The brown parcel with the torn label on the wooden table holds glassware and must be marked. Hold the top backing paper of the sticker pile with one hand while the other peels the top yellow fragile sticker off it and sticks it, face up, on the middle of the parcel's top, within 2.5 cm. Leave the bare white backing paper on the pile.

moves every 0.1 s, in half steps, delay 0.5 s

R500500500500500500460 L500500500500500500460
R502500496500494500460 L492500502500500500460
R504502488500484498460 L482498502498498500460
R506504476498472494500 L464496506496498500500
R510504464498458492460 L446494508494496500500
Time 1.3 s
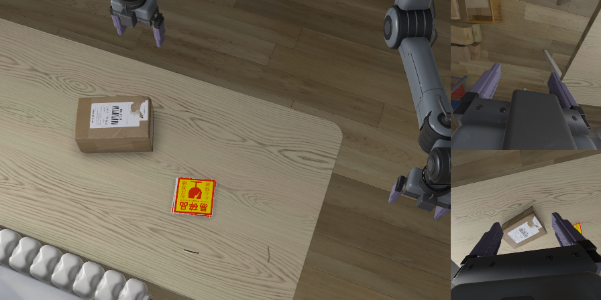C564 R449766454500600500594500465094e405670506 L609790352500600500406500535094e605742442

R514506452496440490460 L426492512492496502460
R516506438494426488472 L412490512490494502460
R518506434492420486500e516498452 L402490516490494502460
R520508432490418486500e518494452 L400488516490494502460
R520508432486418486500e518498456 L400488516490492502465
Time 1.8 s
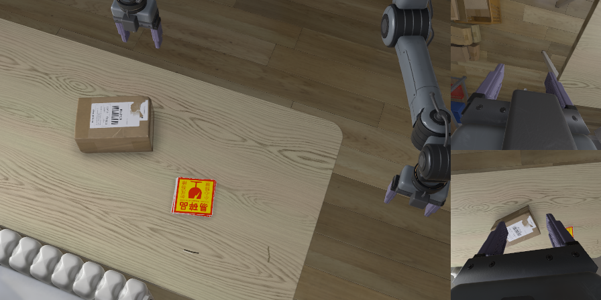C564 R450767450503600499598497480067e405670504 L604789353500600498406501534074e604743443

R520508434484418486500e520500456 L400490514490492502500e490504510
R518506434482418486500e522498456 L400490516490494502500e490496504
R518506430478420486500e526496454 L400488514490494502500e490494500
R520508432476420488500 L400490516490494502500
R520506434474420488500 L400488516490494502500
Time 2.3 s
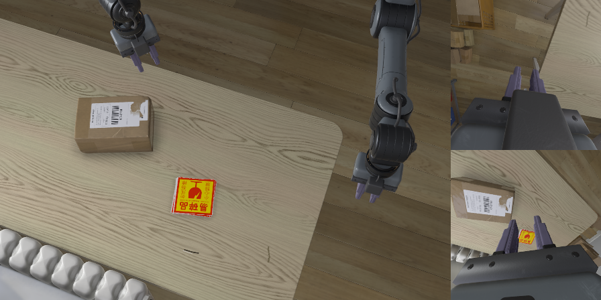C564 R454769433516599499586487550032e409670493 L578786357499599489404502528014e598745450

R518506432472422488500 L400486514490494504500
R518508432470422488500 L400488514490494504500
R520506434468422488500 L400488516490494504500
R520506434466424488500e544498450 L402488516490494504500
R518506432464426488500e550498450 L400486516490494504500
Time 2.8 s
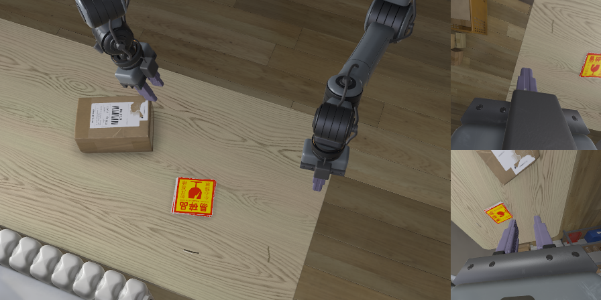C564 R459771416528596498532492594032e415670480 L553784361499598480403503522000e596746451

R518506432462426488500 L400488516490494502500
R518508434460426488500 L400488514490494502500
R518508434458428488500 L402488514490494504500
R518506440460436490500 L408488516490494504500
R516506450464448492500 L424490514492496504500
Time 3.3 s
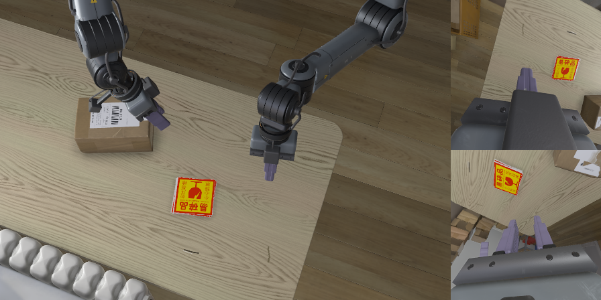C564 R465773396542591497455524586032e426671466 L523780366498595469401502515000e590743445

R510504462472462494500 L444492510494498504500
R506504474482474494500 L462494506496498502500
R504502484488486496500 L480498502
L492498500
hold
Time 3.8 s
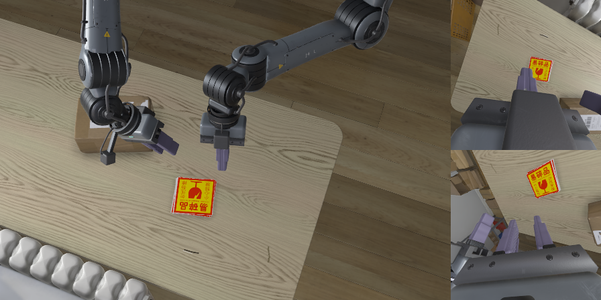C564 R469774380553585497421551533032e442675453 L499777370498592461400501510000e576735439

R500500500500500500500
hold
L500500500
R500502500 L500504500
R500512500e500510500 L500512500e504514498
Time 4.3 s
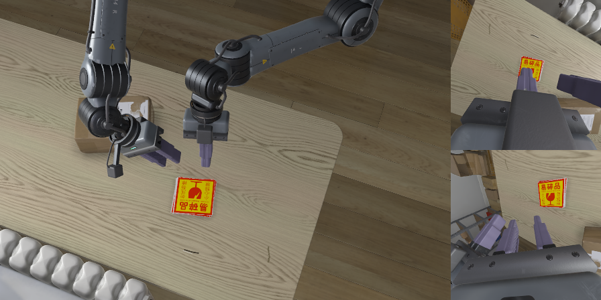C564 R471775373557582495419558506032e449681450 L490776372497591458400500508000e569732439

R500524500e500522500 L500524500e504528496
R502536500e500534500 L502534500e502538498
R500542500e502542500 L500544502e500540502
R500548500e506548498 L498550502e498540504
R500546500e504544498 L500546500e498540502
R500542500e500540500 L500538500e500540500
R498538500e500538500 L500538500e500540500
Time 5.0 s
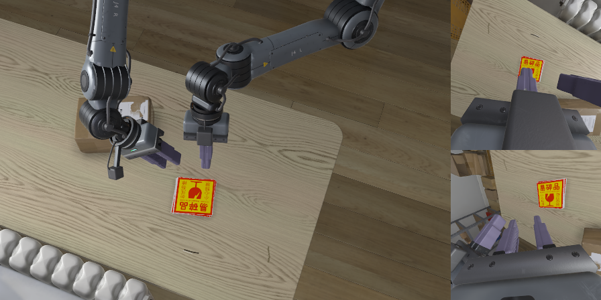C564 R471778373557582495419558506032e449683450 L490779372497591458400500508000e570735438

R498536500e500538500 L500536500e500538498
R500540500e500538500 L500538500e500538500
R500538500e500538500 L500538498e500538500
R500538500e502538500 L500540500e500540500
R500538500e500536500 L500536500e500540500
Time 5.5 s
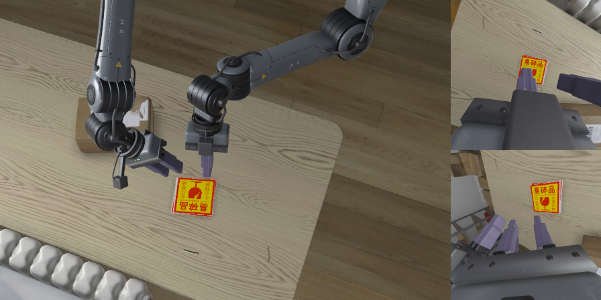C564 R471790373557582495419558506032e450695449 L490791372497591458400500508000e570746439

R500538502e500538500 L500538500e500540500
R500538500e500538500 L500538500e500540500
R500540500e502540500 L500540500e500540500
R500538500e500538500 L500538500e500540500
R500538500e500536500 L500538500e500540500
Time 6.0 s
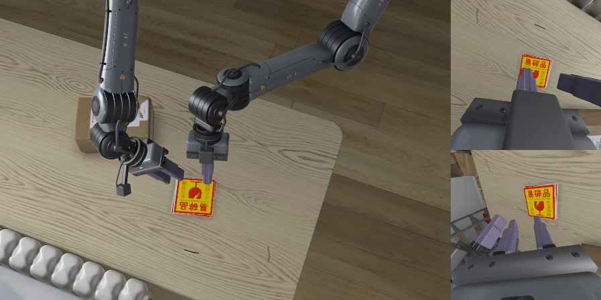C564 R471801373558582495419558506032e450706449 L490802372497591458400500508000e570756439

R500538500e500538500 L500538500e500540500
R500536500e500536500 L500536500e500540498
R500530500e496528500 L500530500e502538496
R500518500e496516500 L500518500e502528496
hold
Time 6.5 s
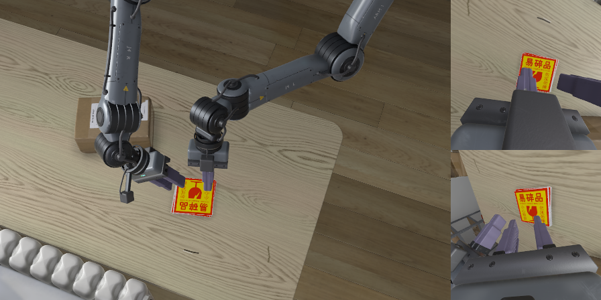C564 R471812373557582495419558506032e450717450 L490813372497591458400500508000e570767439

hold
hold
R500502500
hold
R500502500 L500504500
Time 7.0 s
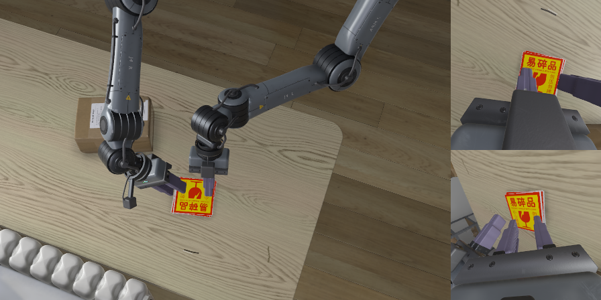C564 R471820374557582495419558506032e449725450 L490821372497591458400500508000e570777438

R500506500 L498514500
R500508502 L498524502
R500512502 L500532504
R500514502 L500532502
R500514502 L500526500
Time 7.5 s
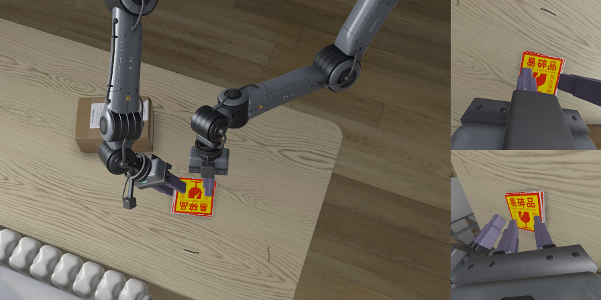C564 R471820373557582495419558506032e449725450 L490821372497591458400500508000e570777438

R498512502 L500516500
R498510502 L500510500
R500508500 L500506500
L500504500
R500502500
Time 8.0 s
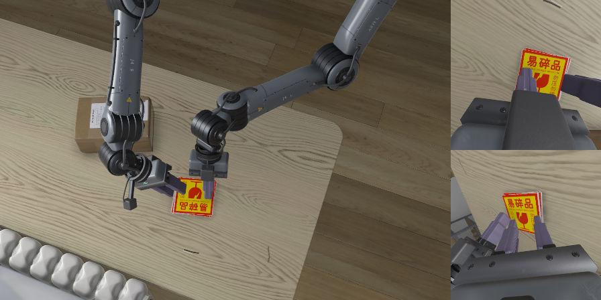C564 R471822374558582495419558506032e450728450 L490827372497591458400500508000e569778440

hold
hold
hold
R502506500
R504514500
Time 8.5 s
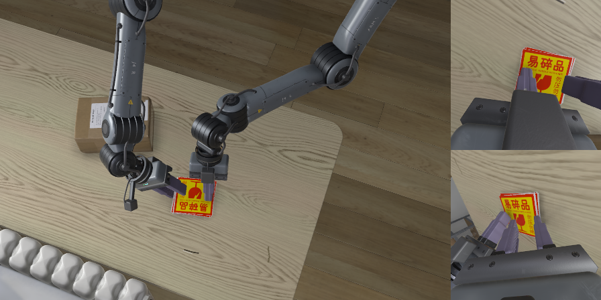C564 R471825374557582495419558506032e451730450 L490830372497591458400500508000e569778441

R504516500
R502512500
R502506500
R502504500
R504502500
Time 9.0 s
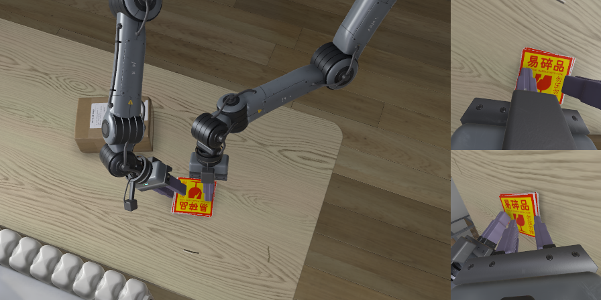C564 R470825374557582495419558506032e451730450 L490830372497591458400500508000e569778441

R504502500
hold
hold
hold
hold
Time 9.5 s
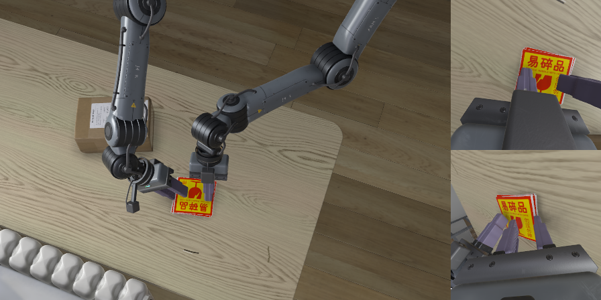C564 R471828374558582495419558506032e453733449 L490830372497591458400500508000e569778441

R502500500
R504500500
hold
hold
hold
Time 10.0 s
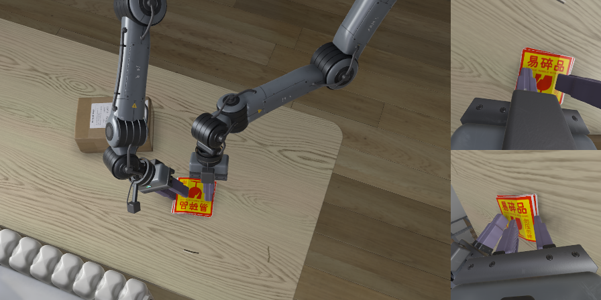C564 R472828374557582495419558506032e453733449 L490830372497591458400500508000e569778441

hold
hold
hold
hold
hold
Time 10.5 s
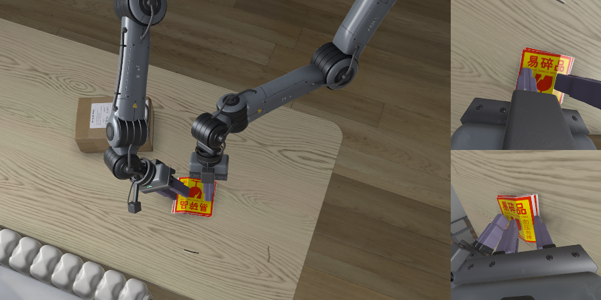C564 R472828374557582495419558506032e453733449 L490830372497591458400500508000e569778441

hold
hold
hold
hold
hold
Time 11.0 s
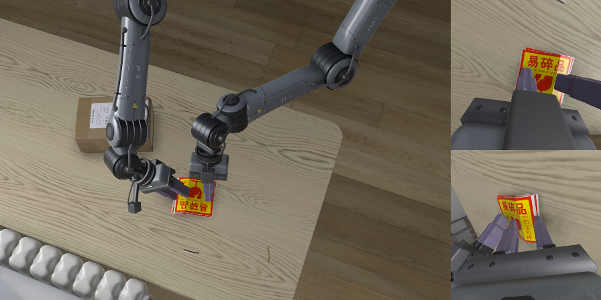C564 R472828374557582495419558506032e453733449 L490830372497591458400500508000e569778441

hold
hold
hold
hold
hold
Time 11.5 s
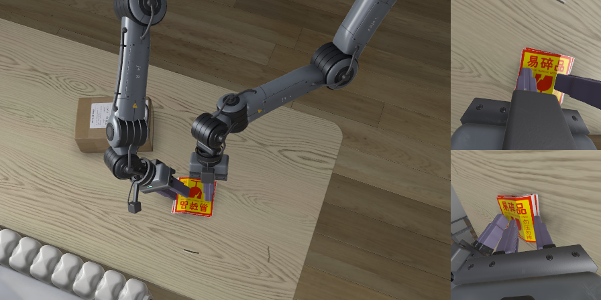C564 R472828374557582495419558506032e453733449 L490830372497591458400500508000e569778441

hold
hold
hold
R502500500
hold
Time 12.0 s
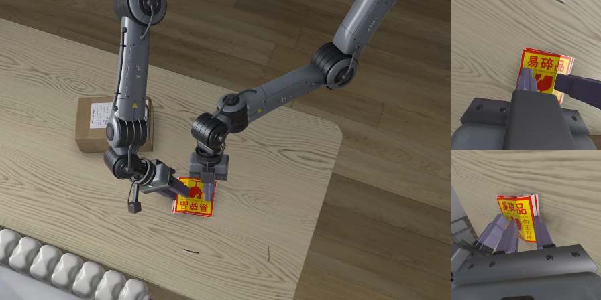C564 R472828374557582495419558506032e453733449 L490830372497591458400500508000e569778441

hold
R498502500
R496502500
R494502502
R492500502
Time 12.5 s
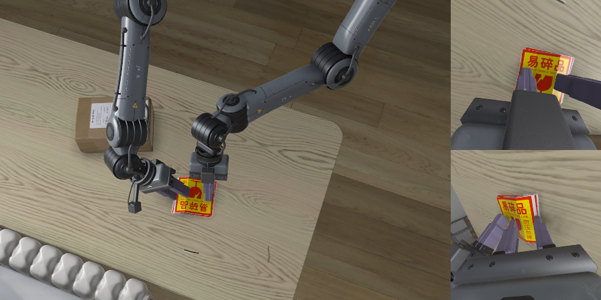C564 R472828374557582495419558506032e453733449 L490830372497591458400500508000e569778441

hold
hold
hold
hold
hold
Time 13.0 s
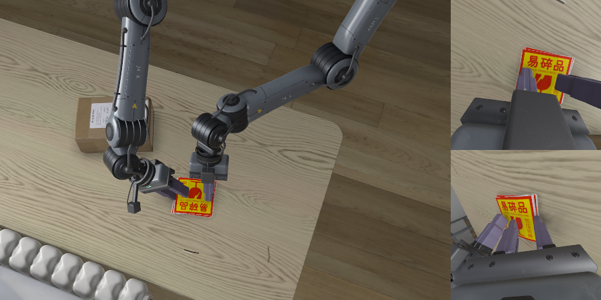C564 R471829374558582495419558506032e453733449 L490830372497591458400500508000e569778441

hold
hold
hold
hold
hold
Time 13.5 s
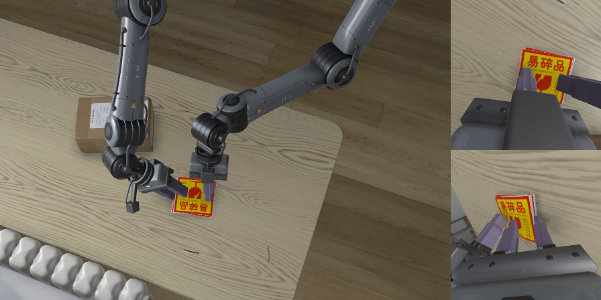C564 R471828374557582495419558506032e453733450 L490830372497591458400500508000e569778441

hold
hold
hold
hold
hold
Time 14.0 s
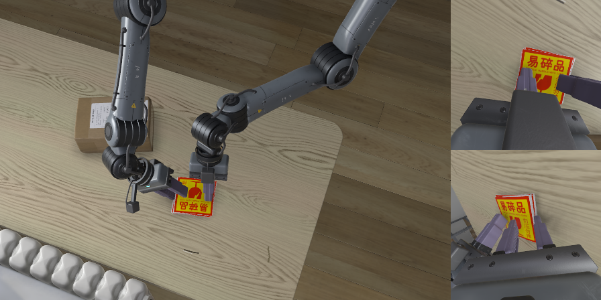C564 R471828374557582495419558506032e453733449 L490830372497591458400500508000e569778441

hold
hold
hold
hold
hold
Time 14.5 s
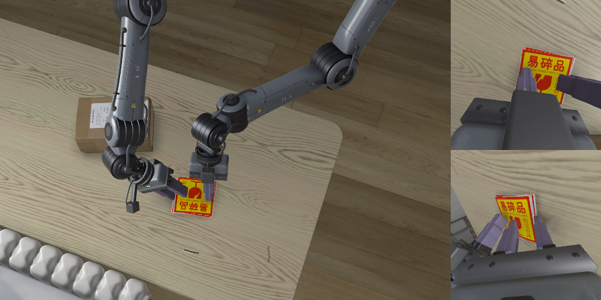C564 R471828374557582495419558506032e453733449 L490830372497591458400500508000e569778441

hold
hold
hold
hold
hold
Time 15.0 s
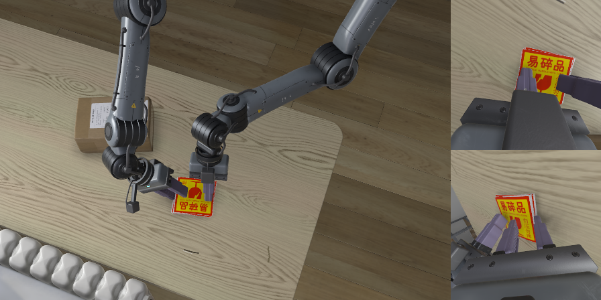C564 R471828374557582495419558506032e453733449 L490830372497591458400500508000e569778441

hold
hold
hold
hold
hold
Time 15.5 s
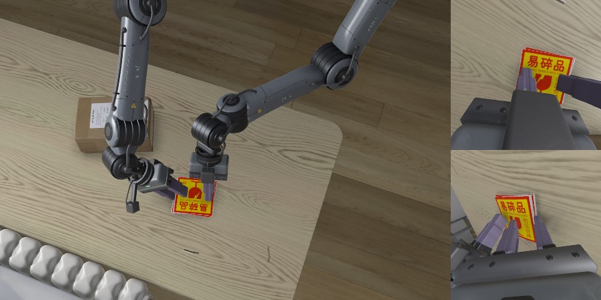C564 R471828374557582495419558506032e453733449 L490830372497591458400500508000e569778441

R502500500
R504500500
hold
hold
hold
hold
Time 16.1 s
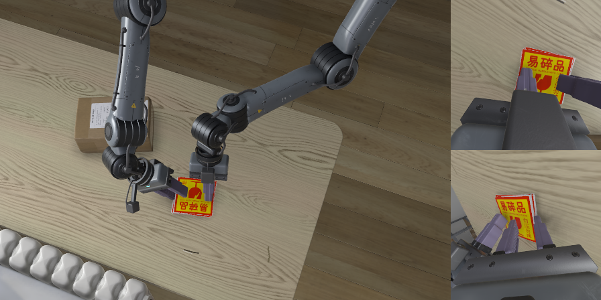C564 R471828374557582495419558506032e453733449 L490830372497591458400500508000e569778441

R502502498502500516500
R502502498502500532500
R504500498502500534500e516464484
R504500502502500530500
R504494502502500508500e508494496
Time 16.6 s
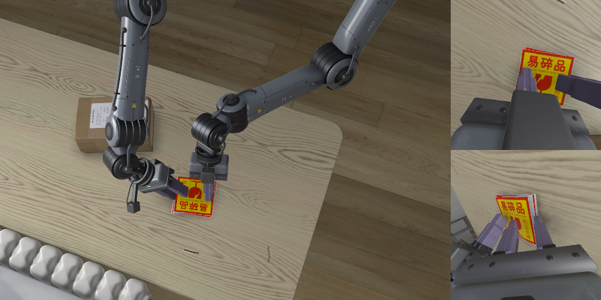C564 R471828374557582495419558506032e453733449 L490830372497591458400500508000e569778441

R502486500500500484500e494516506
R502486500498500470500e486530512
R504486500498500468500
R508494500498500476500
R510502500498500488468
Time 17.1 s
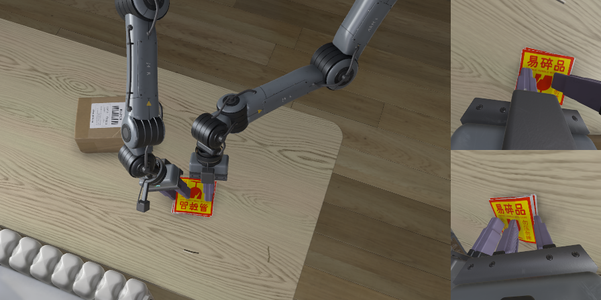C564 R472829374537593497408537507032e455725446 L490830372497591458400500508000e569778441

R504504500
R496506500
R494506502
R494506502
hold
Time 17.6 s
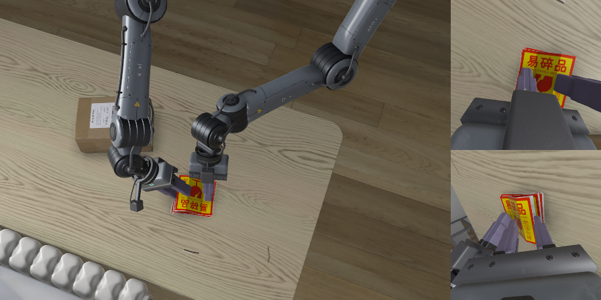C564 R473826374556583496417556507032e454731449 L490830372497591458400500508000e569778441

hold
hold
L500490502492500500500
R500500500500500502500 L500476508482500502500
R502502500502500510500 L496462522474500502500
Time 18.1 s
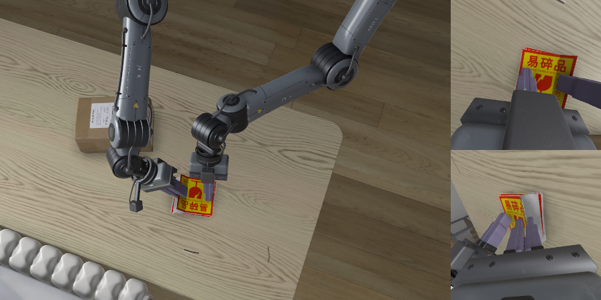C564 R473827374557582495418557506009e454733449 L490830372497591458400500508000e569778441

R502506500502500518500 L488454536468500502500
R504504498502500528500 L468454542464500502500
R504502498502500534500 L448464542466500502500
R502500498502500536500 L432476528480500502500
R500500500502500538500e532480484 L426490514494500500500
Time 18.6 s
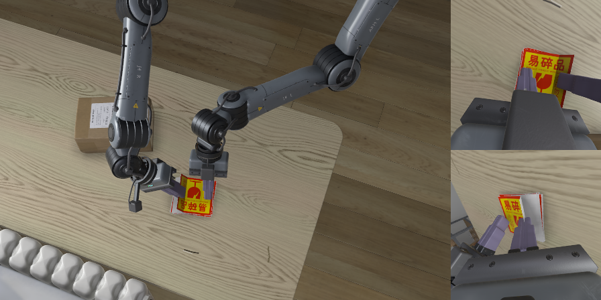C564 R473827374557582495418557506000e454733449 L489828373496589454400500508000e572779439

R504500500504500538500 L438502506
R504500502504500534500e548498486 L458510498500500500500
R506500500502500520500 L482530492
R502500500500500508500 L494546492
L500546496
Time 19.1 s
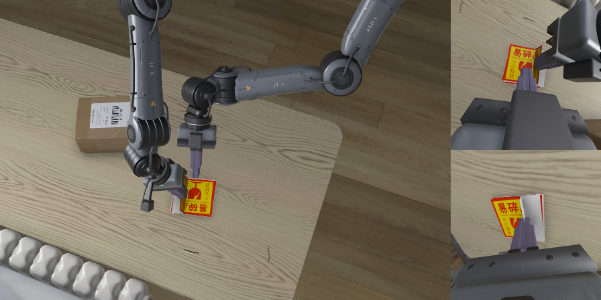C564 R474828374534594497406534508000e457726446 L479817383494571430400500508000e569773432

L500536498
L502524498
L500514500
L500508500
hold
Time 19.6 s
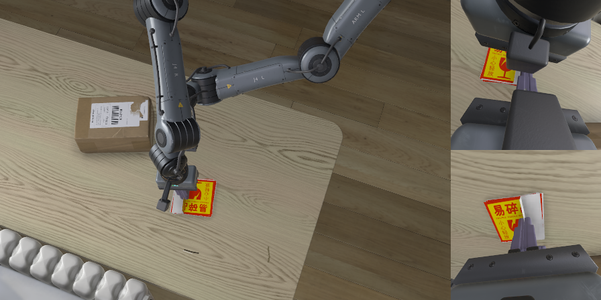C564 R474828373510599499401510508000e466724443 L470823382495571429400500508000e557770440

hold
hold
hold
R500496500
R502490500
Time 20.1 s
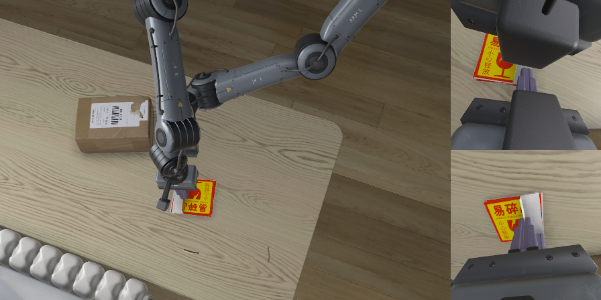C564 R474828374510599499401510508000e465724443 L469829382494571429400500508000e556770442

R504484500500500498500e492496502
R508478500500500494500e486496502
R512472500500500488500
R514464498500498484500
R510450496498500480500
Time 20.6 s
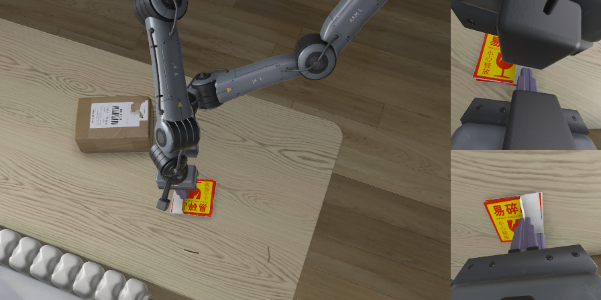C564 R474828374510599499401510508000e465724443 L470829382494571430400500508000e556771442

R508440494498500474500
R500430490498500472500
R494428486498500474500
R494438486500500478500
R494452490500500484500
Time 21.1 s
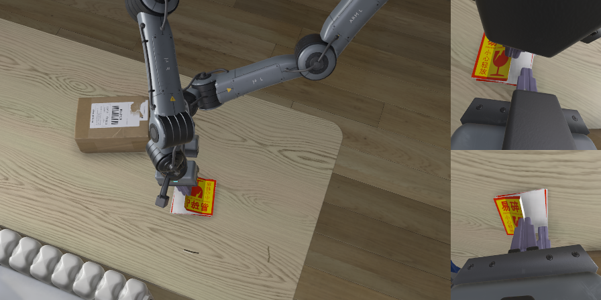C564 R477821373518598499402518508000e461721444 L470829382494571430400500508000e556771442

R498474494500500490500
hold
hold
hold
R500500500
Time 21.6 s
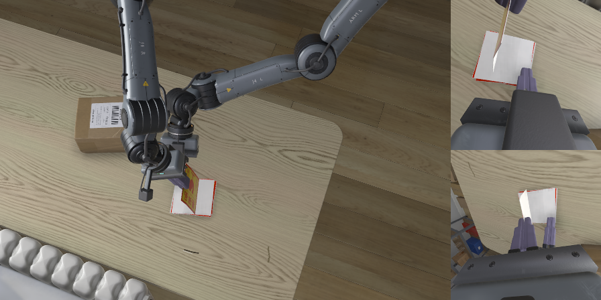C564 R476803370540592497409540507000e453714446 L469829382494571430400500508000e556771442

R496498502
R480492504500500496500
R460486508500500492500
R438478510498500488500
R422470514498500484500
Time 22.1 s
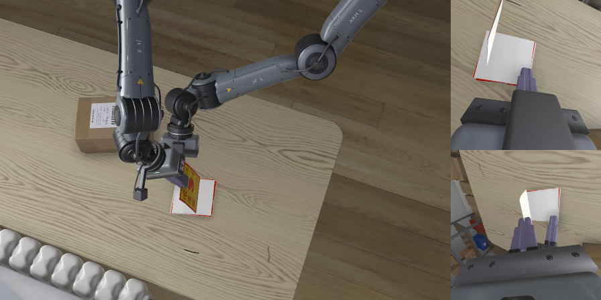C564 R476800370544590497411544507000e453713446 L470829382494571430400500508000e556771442

R412466518500500482500
R408466520500500480500
R410466524498500480500
R412468532498500480500
R420474546498500482500
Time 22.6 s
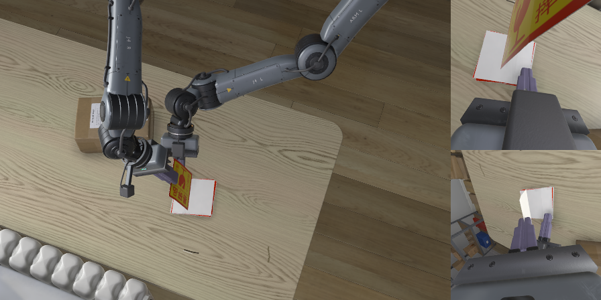C564 R468797371549587496413549507000e448713448 L470829382494571430400500508000e556771442

R432482562500500484500
R442490578500500484500
R452498590500500484500e432484560
R462502596500498484500
R470506596498498486500
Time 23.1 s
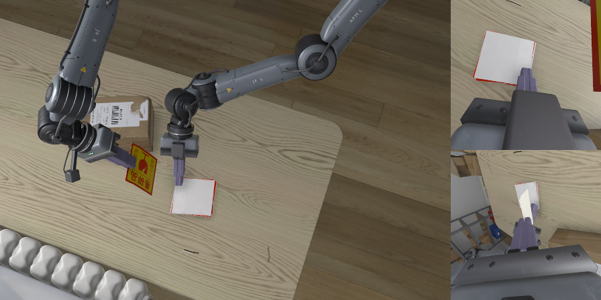C564 R446788377562578495422563506000e441713453 L470829382494571430400500508000e556771442

R476510594500500486500
R482510586500500486500
R488510568500500490500
R492508550500498492500 L500500500
R496504526
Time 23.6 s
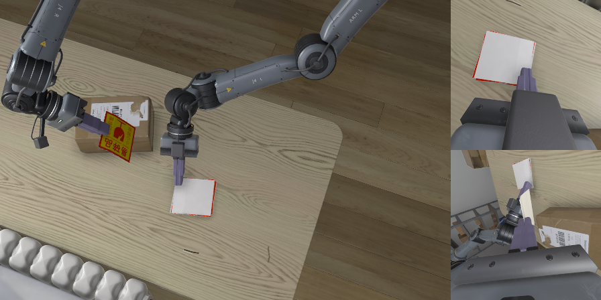C564 R429785400575566494434575505000e424709468 L469829382494571430400500508000e556771442

hold
R500500500
hold
hold
R496514500
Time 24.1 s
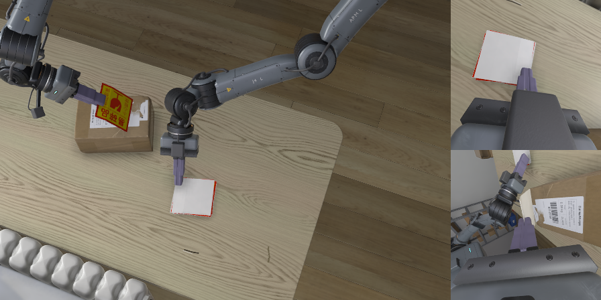C564 R424787421581558494442582504000e413708484 L469829382494571430400500508000e556771442

R492530500
R490542502
R484548500
R480550500
R478546502
